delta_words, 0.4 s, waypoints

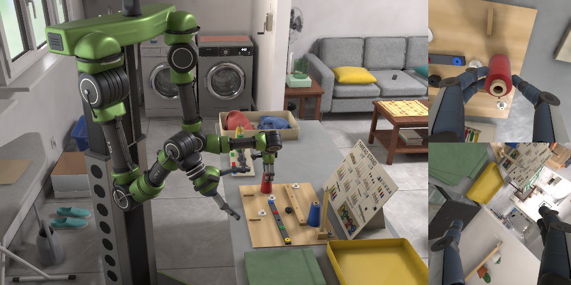R 75 702 1060, 84 50 22, 19 -65 74, 126, tips 0 -75 146, 12 74 147, -12 74 147. L 247 1041 1708, 0 100 0, -11 0 99, 35, tips 0 26 145, 12 -26 146, -12 -27 146. Base. Camera 1932, 0 45 89, 100 0 0

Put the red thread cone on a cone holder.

R right 0i500500500m500500500 L left 30 up 124 away 72 close 15t500488497i500510498m500511497 B500500500
